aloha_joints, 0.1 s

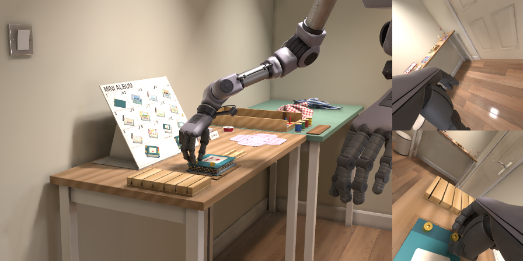R joints -16 38 87 62 -37 -37, 372 -470 52, 4 0 -100, 93 35 4, 21, tips 15 29 124, 22 65 125, 5 65 125, -11 40 66, -27 37 60. L joints 22 23 85 23 -71 -2, 592 425 239, 0 0 -100, -100 0 0, 96, tips 15 12 123, 26 -105 124, 5 -106 125, -16 -106 122, -40 -102 103. Torso joints 770. Base. Camera 1124 891 439, -47 -86 -19, -88 48 1
[0.386, 0.395, 1.484, 0.406, -1.232, -0.035, 1.00, 0.015, 0.012, 0.123, 0.026, -0.105, 0.124, 0.005, -0.106, 0.125, -0.016, -0.106, 0.122, -0.040, -0.102, 0.103, -0.277, 0.669, 1.522, 1.081, -0.641, -0.644, 0.22, 0.015, 0.029, 0.124, 0.022, 0.065, 0.125, 0.005, 0.065, 0.125, -0.011, 0.040, 0.066, -0.027, 0.037, 0.060, 0.770, 0.000, 0.000, 0.000]

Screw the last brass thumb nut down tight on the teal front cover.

[0.387, 0.395, 1.483, 0.406, -1.231, -0.036, 1.00, 0.015, 0.012, 0.123, 0.026, -0.105, 0.124, 0.005, -0.106, 0.125, -0.016, -0.106, 0.122, -0.040, -0.102, 0.103, -0.132, 0.718, 1.353, 1.425, -0.919, -1.215, 0.22, 0.015, 0.028, 0.124, 0.022, 0.065, 0.125, 0.005, 0.065, 0.125, -0.012, 0.040, 0.066, -0.027, 0.037, 0.059, 0.770, 0.000, 0.000, 0.000]
